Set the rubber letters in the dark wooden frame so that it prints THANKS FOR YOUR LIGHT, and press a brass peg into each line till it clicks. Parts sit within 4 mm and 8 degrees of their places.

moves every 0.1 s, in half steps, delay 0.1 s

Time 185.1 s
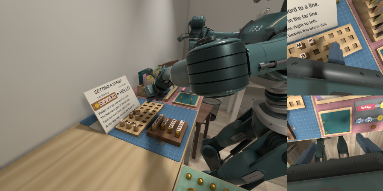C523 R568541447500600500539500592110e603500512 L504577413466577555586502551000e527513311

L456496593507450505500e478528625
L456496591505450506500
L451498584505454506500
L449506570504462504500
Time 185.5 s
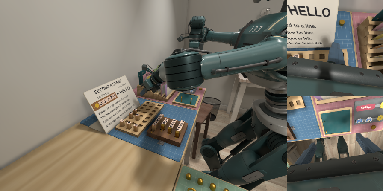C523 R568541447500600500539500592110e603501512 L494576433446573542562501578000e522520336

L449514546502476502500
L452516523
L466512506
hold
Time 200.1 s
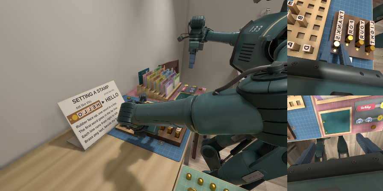C523 R568541447500600500539500592110e603501512 L507589367533571562588500453022e542519289

L502482500
L500466500496500502500
L500466500479500510500
L502478500462502520500
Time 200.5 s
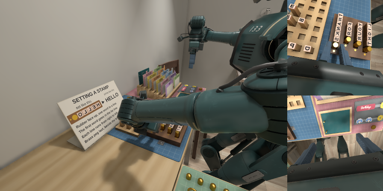C523 R568541447500600500539500592110e603501512 L507585367533572562588500453022e543517288

L500484502455502525500
L500488500455500525478
L500494500455500525500
L500500500453500525500e468476538
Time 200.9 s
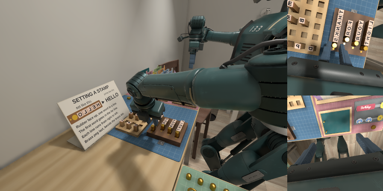C523 R568541447500600500539500592110e603501512 L507581367520591537588500452018e541512289

L500504500453500525500
L500506498456500523500
L500506498472500515500
hold
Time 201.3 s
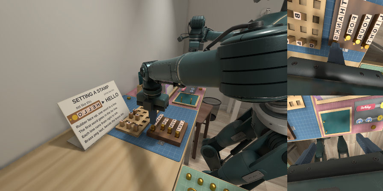C523 R568541447500600500539500592110e603500512 L508581367502600504588500452000e534508297

L500500500
hold
hold
L500504500502498500500
L500510500
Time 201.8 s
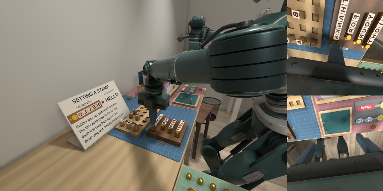C523 R568541447500600500539500592110e603500512 L507582367500600499588500452000e533508299

L500512500
L500512500
L500512500
L500512500
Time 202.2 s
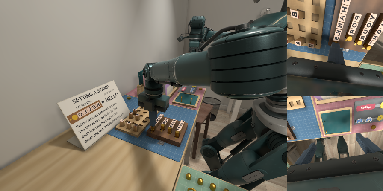C523 R568541447500600500539500592110e603500512 L507584367500600500588500453000e533509299

L500512500
L498514500
L498518498
L498522498
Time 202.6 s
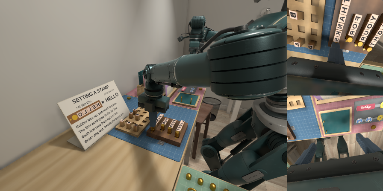C523 R568541447500600500539500592110e603500512 L507585367500600500588500453000e533509299

hold
hold
hold
L498508498
L498496498
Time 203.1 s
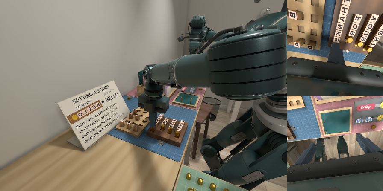C523 R568541447500600500539500592110e603500512 L507585367500600500588500453000e533509299

L498476498
L498452498502498500500
L485444494506490499500
L466448488512478499500
